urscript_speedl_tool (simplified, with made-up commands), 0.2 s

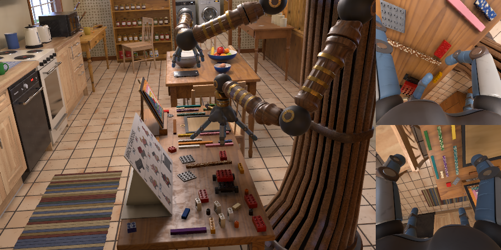R -18 524 2237, 0 100 0, -83 0 -56, 195, tips 0 -110 179, 109 0 179, 0 109 179, -109 0 179. L 134 737 1522, 0 100 0, 15 0 99, 51, tips 0 35 165, 144 0 159, 0 -35 165, -146 0 157. Base. Camera 1598, -2 39 92, 100 4 0

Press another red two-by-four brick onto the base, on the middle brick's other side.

right: speedl(in_tool([0.000, 0.000, 0.000, 0.00, 0.00, 0.00]), a=5)
right: rq_move(0)
right: set_thumb([0.000, 0.000, 0.000])
right: set_index([0.000, 0.000, 0.000])
right: set_middle([0.000, 0.000, 0.000])
right: set_ring([0.000, 0.000, 0.000])
left: speedl(in_tool([0.006, 0.066, 0.052, 0.01, 0.01, -0.48]), a=5)
left: rq_move(189)
left: set_thumb([0.000, 0.000, 0.000])
left: set_index([0.000, 0.000, 0.000])
left: set_middle([0.000, 0.000, 0.000])
left: set_ring([0.000, 0.000, 0.000])
set_base([0.000, 0.000, 0.00])
